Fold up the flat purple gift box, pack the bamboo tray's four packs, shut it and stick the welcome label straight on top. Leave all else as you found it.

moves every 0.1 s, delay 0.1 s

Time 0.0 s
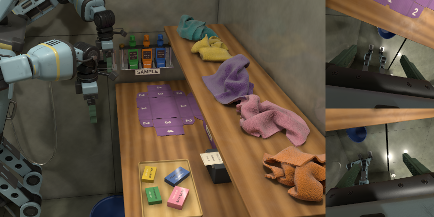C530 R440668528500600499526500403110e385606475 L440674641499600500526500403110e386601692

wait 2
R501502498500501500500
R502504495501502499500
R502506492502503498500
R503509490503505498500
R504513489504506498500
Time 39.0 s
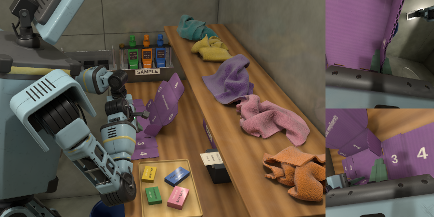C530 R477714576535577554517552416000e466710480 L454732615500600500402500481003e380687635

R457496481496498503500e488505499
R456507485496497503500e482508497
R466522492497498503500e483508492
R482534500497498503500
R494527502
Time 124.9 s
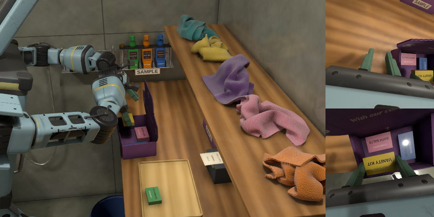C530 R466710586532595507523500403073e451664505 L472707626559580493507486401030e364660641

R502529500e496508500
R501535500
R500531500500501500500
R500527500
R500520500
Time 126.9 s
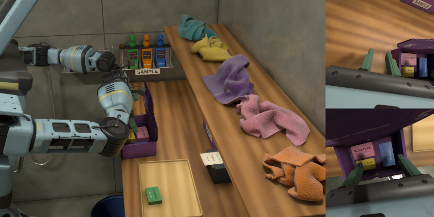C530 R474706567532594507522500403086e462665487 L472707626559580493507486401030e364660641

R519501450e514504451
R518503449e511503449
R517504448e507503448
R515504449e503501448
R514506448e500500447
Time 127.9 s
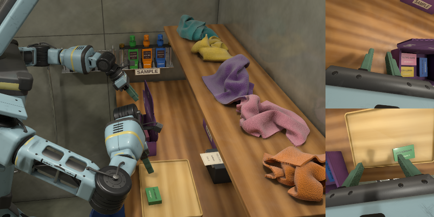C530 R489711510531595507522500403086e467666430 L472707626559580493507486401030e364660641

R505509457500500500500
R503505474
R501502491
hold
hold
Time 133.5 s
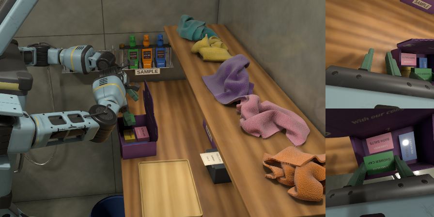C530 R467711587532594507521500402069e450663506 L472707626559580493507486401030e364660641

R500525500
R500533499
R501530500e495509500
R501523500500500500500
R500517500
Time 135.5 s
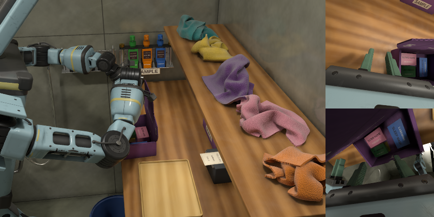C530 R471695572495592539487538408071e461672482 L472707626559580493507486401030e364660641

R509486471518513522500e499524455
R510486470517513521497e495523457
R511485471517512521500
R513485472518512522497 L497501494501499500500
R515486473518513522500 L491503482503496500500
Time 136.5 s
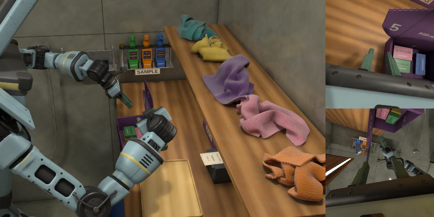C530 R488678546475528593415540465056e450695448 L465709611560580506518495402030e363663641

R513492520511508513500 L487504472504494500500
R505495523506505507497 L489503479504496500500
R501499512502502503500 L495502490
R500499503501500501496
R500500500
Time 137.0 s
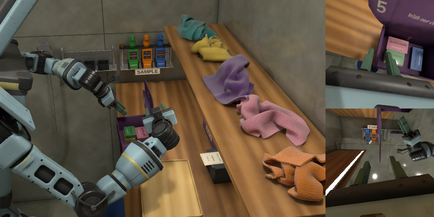C530 R493675552482510598406528480045e447699455 L460710601560579515525500403030e366668638

R500500500
hold
hold
L499499500
hold
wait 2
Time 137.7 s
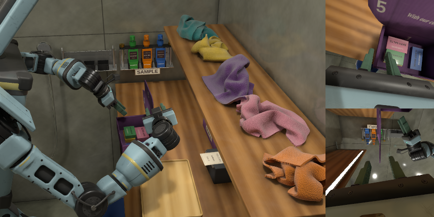C530 R493675552481510598406528479046e447699455 L460710601560579515524500403030e365668638

R495500500500501498500 L504508502
R491500501500501497500 L507515503
R491501510500501498500 L507519502500501500500e502504497
R494502521 L507518502500502499500
R495503527 L508518504
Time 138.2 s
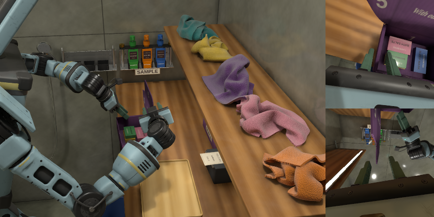C530 R490675555483510598407531481046e445700455 L463716602560579515523500403030e366669637

R496503525500500500493 L507518503500501500493
R498502514 L504510501
R499500504500500500493 L501503500
R500500500 L500500500500500500493
R500500500500500500493
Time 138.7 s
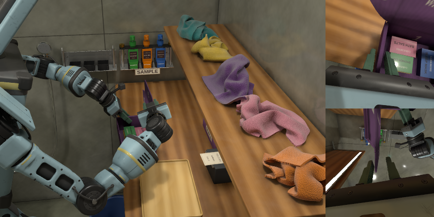C530 R489676563483510598407531481031e445699462 L465722603560578514522500402017e367672635

L500500500500500500494
R500500500500500500493
L500500500500500500497
R500500500500500500493
L500500501500500500497
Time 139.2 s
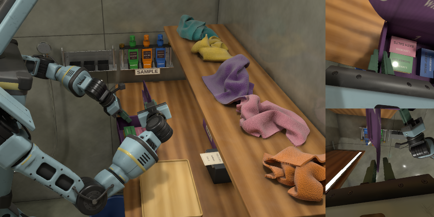C530 R489676564483510598407531481011e445699462 L465722603560579513522500402009e367672635

R500500500500500500497
hold
R500500500500500500497 L500500500500500500497
hold
R500500499501500497500
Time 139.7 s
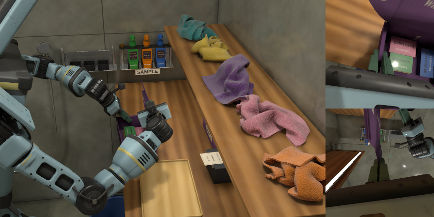C530 R489676564483511598407530480003e445699462 L465722603561579513522500402009e367672635

R498502499504501485500
R495504498506501472497
R494506498507501467500
R495507498507501466500
R496508499507501465504
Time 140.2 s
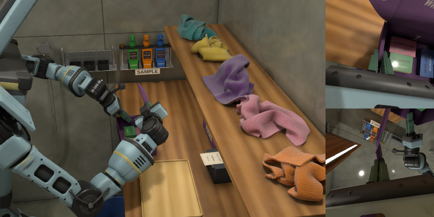C530 R486678563486508599425565484002e442702460 L465722603561578513522500402009e367672635

R497509499507501465500
R498510499507501465500
R498511499507501465500
R499512499507501465500
R500513499507501465500
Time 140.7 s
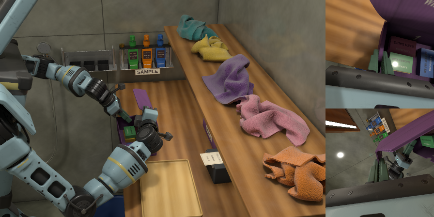C530 R484682563489502599480598496002e437706459 L465722603561578513522500402009e367672635

R502513500507501465500
R503513500507501465500
R504512500507501465500
R505512500507501465500
R507511501507501465500
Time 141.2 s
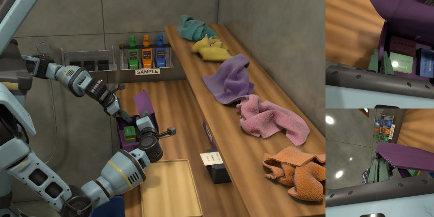C530 R485687563488495599545589510002e433708461 L465722603561578513522500402009e367672635

R507510501506501468500
R505507500504501480500
hold
hold
hold
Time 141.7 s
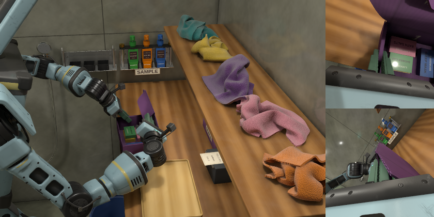C530 R487690563486492599574565516002e433707464 L465722603561578513522500402009e367672635

R498499499496501516520 L500500500500500500519
R495495498492501533534 L500497500
R494492495491500541500 L497482500500503500500
R496490490492500541514 L494467501500508500500
R499491476493500533500 L494464504501516499500
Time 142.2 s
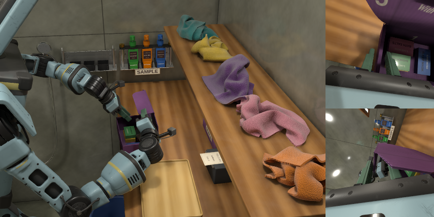C530 R485687562489496599536593507040e433708461 L464717603561578511518500402028e366670636

R502493464495500522508 L497469506501523499500
R503496468493497503500 L500472509501527499500
R501499481491493486500 L502473512501528498520
R501500489490492478500 L503475516501528498500
R500501491489492477500 L503477517501527499500
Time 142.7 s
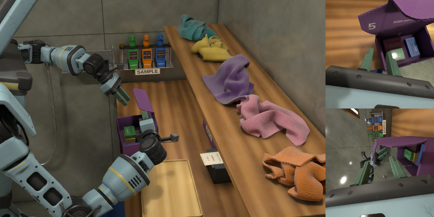C530 R485685548485510598525597494048e437706448 L464700608562577485474502404039e359658643

R500500490489491476500 L505477517501527498500
R501500489489491475500 L508478516501528498500
R502502489489491475500 L514482514501528498500
R503502490489492476500 L520487511501528498500
R505502493489492478500 L523496505501527499500e545497482
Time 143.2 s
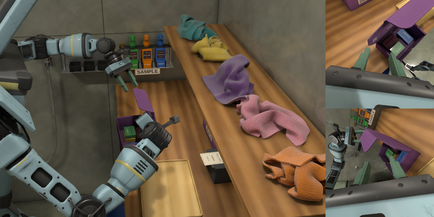C530 R486686542481538590567572484048e447697442 L469689617549575457430505429048e363653643

R507503496490492478500 L525502500501526499500e550495476
R508504499490492478500 L519505498501519499500
R509503501490492477500 L508503499501508499500
R508502504489492476500 L501500501
R508503505489492476500
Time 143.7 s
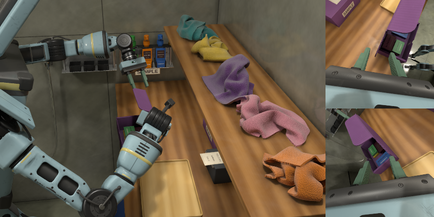C530 R490687541490562578593534485048e455689441 L478689617534575443411507455048e384651634

R509504505489492476500 L500502501500500500500
R510504504489492476500
R508503503491494482500
R503501502496497491500
hold
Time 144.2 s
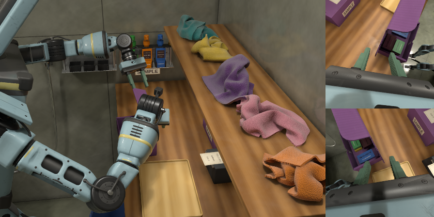C530 R495689543508576565600493496048e461682445 L478690617534575443411507455048e384651634

hold
hold
R501508508500500501500 L504508494
R502516515500499501500 L507515489
R502519519500499501500 L509519486501500501500
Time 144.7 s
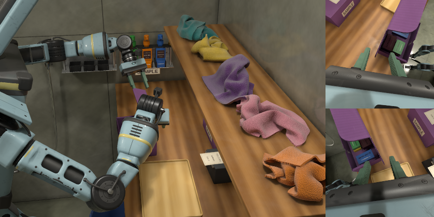C530 R495691546507576565600493496048e461682446 L479692615534575443411507455048e384652633

R503516517500499501500 L509516488
R501510511 L505511492
L502504497500499500500
hold
R500500500500500500495 L499499500500500500495
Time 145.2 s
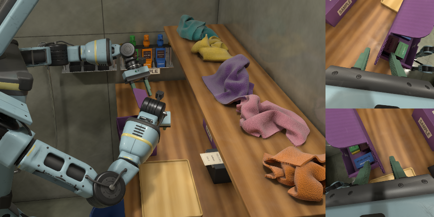C530 R496697551506576565600494498048e460684451 L482698611534576444411506454048e387655630

hold
R500500500500500500495 L500500500500500500495
R500500500500500500495 L501500500500500500495
R500500499500500500495 L500500500500500500495
R500500500500500500495 L500499500500500500495
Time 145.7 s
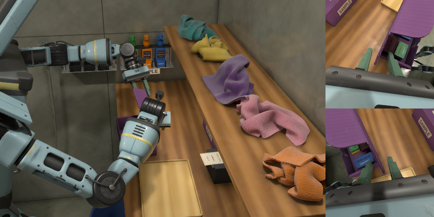C530 R496697551506576565600494498036e460684451 L482698611534576444411506455036e387655630

R500500500500500500495 L500500500500500500495
R500500500500500500495 L500500500500500500495
R500500500500500500495 L500500500500500500495
R500500500500500500495 L500500500500500500495
R500500500500500500495 L500500500500500500495
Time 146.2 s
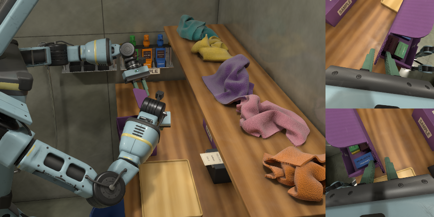C530 R496697551506576565600494498023e460684451 L482698611534576444411506455023e387655630

R500500500500500500495 L500500500500500500495
R500500500500500500495 L500500500500500500495
R500500500500500500495 L500500500500500500495
R500500500500500500495 L500500500500500500495
R500500500500500500496 L500500500500500500496
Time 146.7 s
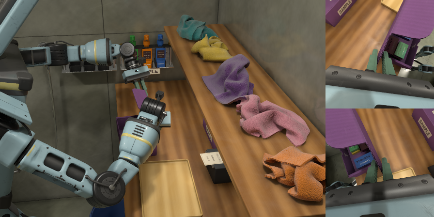C530 R496697551506576565600494498011e460684451 L482698611534576444411506455011e387655630

R500500500500500500497 L500500500500500500497
R500500500500500500497 L500500500500500500497
hold
R500500500500501500497 L500500501500500500497
hold
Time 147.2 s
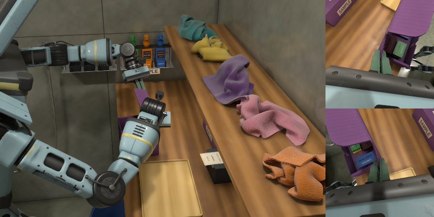C530 R496697551506576565600494498003e460684451 L482698611533576444411506455003e387655630

hold
R500499499500500501505 L500500500500499499505
hold
hold
L500500501
R500500500
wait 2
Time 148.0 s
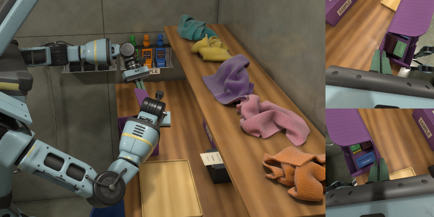C530 R496697551506576565600494498003e460684451 L481698611534576444411506455002e387655630

R497500499501512500508 L497500500499488500508
R493501499501523501500 L494500498499477500500
R491500501501527501500 L492500497499473500500e466500521
R492500502500527502500 L493500496498473500500e472495517
R493500503500528503500 L496500495498472501500
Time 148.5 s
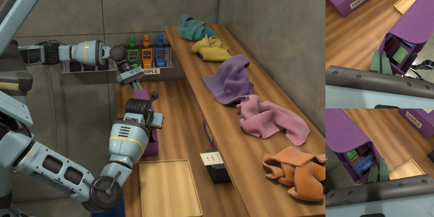C530 R493697552526575561594495467003e457688451 L479698610549575457430505429003e377656636

R494501503501527502500 L497500495498473501500
R493502503502526499500 L496501494498474498500e485503506
R492502503503526497500 L494501493499474494500e485513503
R492503503503527495500 L493502493499474493500e488517500
R492503504504527494500 L495502493498474493500
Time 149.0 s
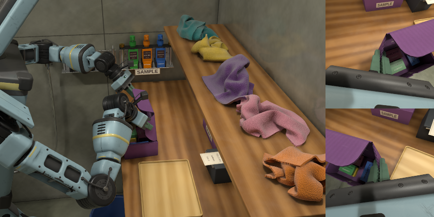C530 R489697553554571544566496425003e451694460 L476698606568572484473505404003e368656641

R492504504505527493500 L495503494498473491500
R491505504507526491500 L495504494498473488500
R491506503508526489500 L494505493497473485500
R490507503509525487500 L493506494496474483500
R491507500508517485500 L492506496498483482500
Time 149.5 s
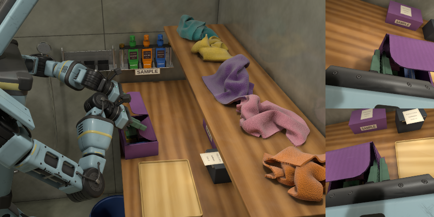C530 R484699556581556519522500402003e441700474 L473700602581555519522500403003e365671636

R491508498506507482500 L491508499502493482500
R493509497504502482500 L491509500504499482500
R493510496503500482500 L491510500505500482500e478519493
R494511496503500481500 L492511501505500482500
R494512496503499479500e499504488 L492513501506501481500
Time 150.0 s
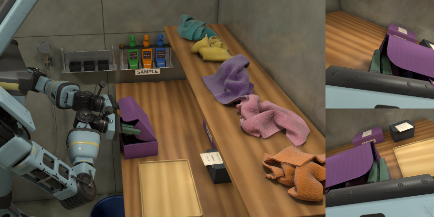C530 R478703555596525516514506401003e434705472 L468704600593524528530494405003e356685630

R495513497502499480500e500502490 L493514501507501482500
R497512496501498481500 L494513501507502483500
R499508497500499488500 L496509502505501490500
hold
L500502502
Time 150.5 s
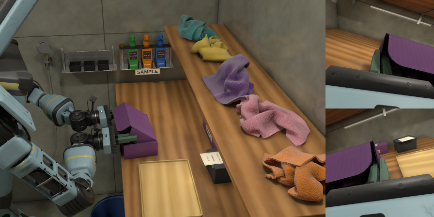C530 R476709554598495519520505402003e434707468 L465709600597494525525496403003e348695624

hold
R502501499499501500511
R502502498498500500500
R501503497497499500500
R488503496497498500500
R474502494
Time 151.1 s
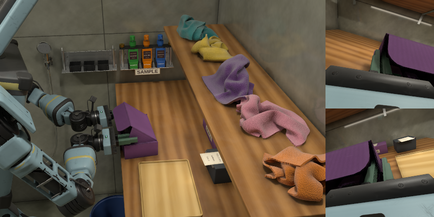C530 R476709554598495520520502402014e434707467 L465709600596494526526496403003e348695624

R467502493e489507496
R467501492498499500500
R481494482494497501500
R496487471490494504500
R505482472484489508500e523489460
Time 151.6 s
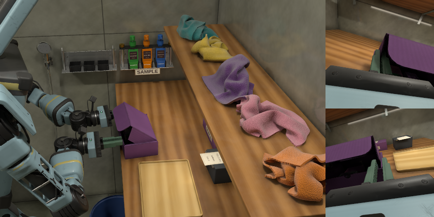C530 R461709548597498524524497403014e430710461 L465709600596494526526496403003e348695624

R505479480478486510500e528482466
R505475490476485511500e529479480
R504472497476485511540e529478493
R504472502476485511540e529478505
R504472506475485512540e529475516
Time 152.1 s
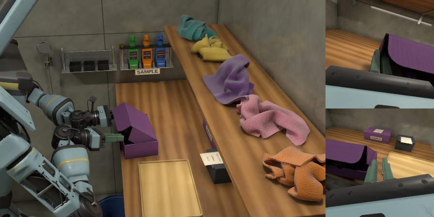C530 R463697538587527542549468419015e444701446 L465709600596494526526496403003e348695624

R502475512475484512535e527474526
R500478518476484512500e524473534
R499485522475484512500
R498490526475484512500
R497496528476485512500e513470542
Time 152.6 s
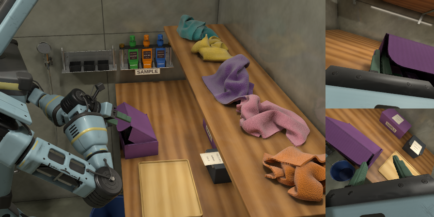C530 R465685545564564542576452457064e458686461 L465709600596495526526496403003e348695624

R496500530476484512500e516458538
R496505529476484512500e516451533
R496508527476485511500e511450532
R496515525478486511500e504457531
R497520524481487510500e498465530
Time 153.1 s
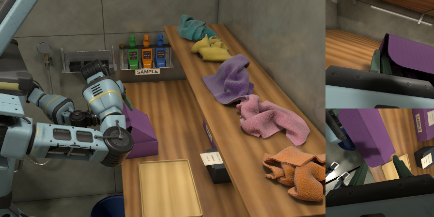C530 R463686561539590520592460503064e465664481 L465709600596495526526496403003e348695624

R499526522488492506500e495477524
R500528519e494492516
R500520511e496501507
hold
hold
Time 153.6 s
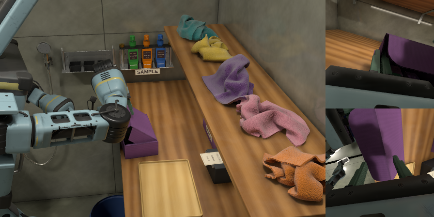C530 R463698571528596506593471521064e463654492 L465709600596495526526496403003e348695624

R502505501500499502495
R504509502499498504500
R504511502499498505500
R503509502499498505500 L500501500500500500511
R503506501 L500502501501501500500
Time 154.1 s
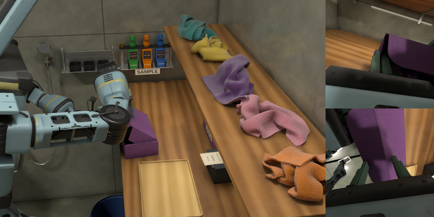C530 R464701571524597506594476523059e463655492 L465709600596495526526496403003e348695624

R501503500500500501500 L498503500502502501500
L486502497502502501500
L472502494502501500500
L465502493e476495507
R500501500500500499494 L467501494500501501500
